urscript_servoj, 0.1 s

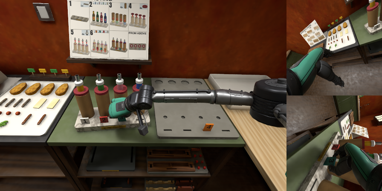R joints 80 50 -93 103 54 -36 -19, 559 -114 72, 50 -20 -84, 26 96 -7, 18, tips 15 24 124, 15 68 125, 7 45 63, -10 43 56, -22 42 51. L joints 79 99 -66 126 78 -62 32, 430 369 242, 0 0 -100, -100 0 0, 96, tips 15 12 123, 21 -106 124, 4 -106 125, -13 -107 122, -28 -104 102. Torso joints 270. Base. Head -22 33. Camera 125 -33 536, 72 -31 -62, -37 -93 4
servoj([1.3903, 0.8650, -1.6313, 1.7990, 0.9437, -0.6353, -0.3246]) # right
rq_move(208) # right
set_thumb([0.015, 0.024, 0.124]) # right
set_index([0.015, 0.068, 0.125]) # right
set_middle([0.007, 0.045, 0.063]) # right
set_ring([-0.010, 0.043, 0.056]) # right
set_little([-0.022, 0.042, 0.051]) # right
servoj([1.3772, 1.7225, -1.1488, 2.2041, 1.3573, -1.0897, 0.5633]) # left
rq_move(0) # left
set_thumb([0.015, 0.012, 0.123]) # left
set_index([0.021, -0.106, 0.124]) # left
set_middle([0.004, -0.106, 0.125]) # left
set_ring([-0.013, -0.107, 0.122]) # left
set_little([-0.028, -0.104, 0.102]) # left
set_torso([0.270])
set_base([0.000, 0.000, 0.0000])
set_head([-0.3764, 0.5802])

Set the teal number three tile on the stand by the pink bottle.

servoj([1.3718, 0.8807, -1.6273, 1.7916, 0.9415, -0.5843, -0.3300]) # right
rq_move(249) # right
set_thumb([0.017, 0.044, 0.119]) # right
set_index([0.018, 0.051, 0.120]) # right
set_ring([-0.011, 0.042, 0.056]) # right
servoj([1.3772, 1.7210, -1.1486, 2.2029, 1.3570, -1.0904, 0.5633]) # left
set_base([0.000, 0.000, 0.0002])
set_head([-0.3736, 0.5777])
